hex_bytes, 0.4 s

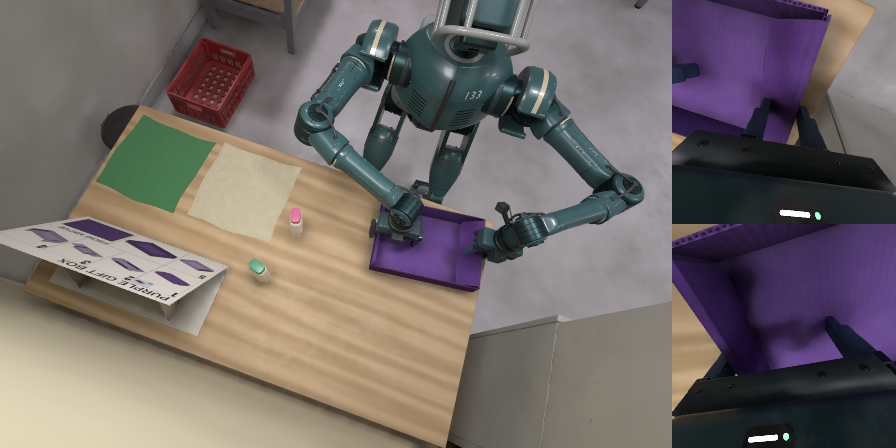R 217 1050 348, 2 100 -1, 97 -2 -23, 108. L 435 1014 298, -20 98 3, 96 20 -21, 38. Base. Camera 1883, 5 94 35, 100 -5 0

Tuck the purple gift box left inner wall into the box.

80080080080080080003A7FD82C880640803806BE3800800800
